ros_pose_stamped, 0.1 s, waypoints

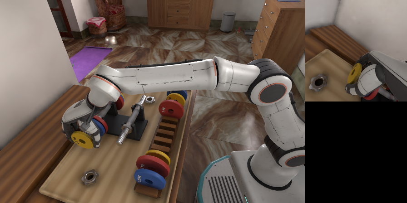R 804 -28 78, 0 1 -100, 95 -31 0, 90, tips 31 25 178, 34 126 180, 6 147 178, -18 148 173, -40 147 146. Base. Camera 543 379 596, 2 -76 -65, -100 1 -4
pose: {position: {x: 0.8036, y: -0.0282, z: 0.0779}, orientation: {x: -0.809, y: -0.587, z: -0.002, w: 0.002}}
gripper: {position: 0.0897}
thumb: {thumb_x: 0.0312, thumb_y: 0.0254, thumb_z: 0.1784}
index: {index_x: 0.0337, index_y: 0.1255, index_z: 0.1799}
middle: {middle_x: 0.0057, middle_y: 0.1473, middle_z: 0.1779}
ring: {ring_x: -0.0178, ring_y: 0.1478, ring_z: 0.1727}
little: {little_x: -0.0399, little_y: 0.1472, little_z: 0.1458}
base: {forward: 0.0000, left: 0.0000, turn_left: 0.000}

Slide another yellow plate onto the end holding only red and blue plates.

pose: {position: {x: 0.7992, y: -0.0393, z: 0.0789}, orientation: {x: -0.806, y: -0.591, z: -0.002, w: 0.004}}
gripper: {position: 0.0746}
thumb: {thumb_x: 0.0322, thumb_y: 0.0403, thumb_z: 0.1764}
index: {index_x: 0.0319, index_y: 0.1129, index_z: 0.1803}
middle: {middle_x: 0.0057, middle_y: 0.1474, middle_z: 0.1779}
ring: {ring_x: -0.0177, ring_y: 0.1477, ring_z: 0.1727}
little: {little_x: -0.0398, little_y: 0.1473, little_z: 0.1460}
base: {forward: 0.0003, left: 0.0004, turn_left: 0.000}
